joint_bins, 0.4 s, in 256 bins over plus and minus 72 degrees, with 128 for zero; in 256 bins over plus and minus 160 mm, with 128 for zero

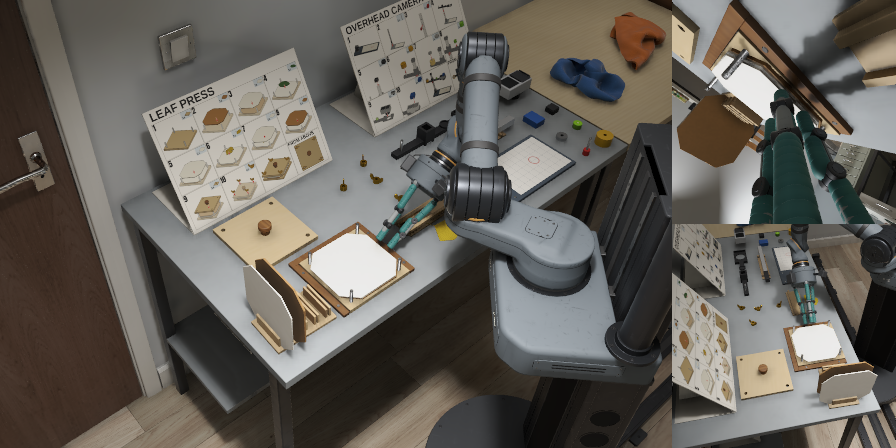R joints 24 67 58 117 23 65 -103, 361 -217 845, 55 56 -62, -44 -44 -79, 26. Torso joints 756. Base. Camera 376 953 2057, 6 -70 -71, -100 -9 1

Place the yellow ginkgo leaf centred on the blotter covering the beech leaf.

128 132 108 137 122 124 145 140 128 128 128 128
